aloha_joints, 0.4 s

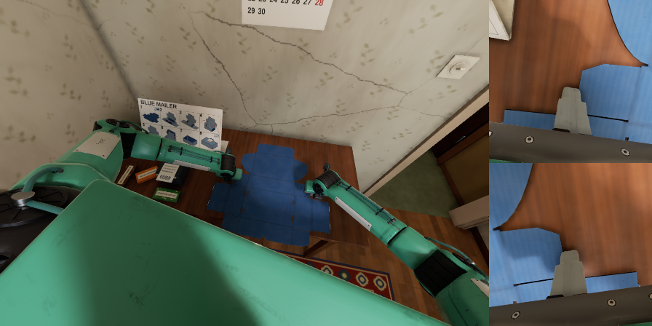R joints 41 24 -73 75 37 -63 44, 605 -119 14, 26 4 -97, 18 -98 1, 0. L joints 54 43 -102 91 40 -53 81, 533 266 14, 26 5 -96, 18 -98 0, 0. Torso joints 827. Base. Head 22 55. Camera 113 34 830, 54 21 -82, 37 -93 0
[0.945, 0.747, -1.773, 1.584, 0.706, -0.934, 1.411, 0.00, 0.713, 0.412, -1.278, 1.305, 0.644, -1.098, 0.774, 0.00, 0.827, 0.000, 0.000, 0.000, 0.382, 0.959]

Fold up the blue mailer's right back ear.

[0.945, 0.748, -1.770, 1.590, 0.702, -0.934, 1.416, 0.00, 0.738, 0.425, -1.283, 1.378, 0.653, -1.152, 0.810, 0.00, 0.827, 0.000, 0.000, 0.000, 0.382, 0.959]
